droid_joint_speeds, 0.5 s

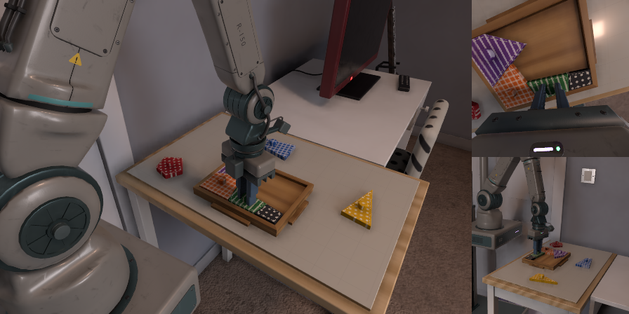R joints 10 27 -5 135 8 18 -1, 400 -87 45, 0 0 -100, -35 -94 0, 18. Torso joints 481. Camera -45 -314 501, 71 40 -58, 49 -87 0

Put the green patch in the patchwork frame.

[0.00, 0.00, 0.00, 0.00, 0.00, 0.00, 0.00, 0.71, 0.000]
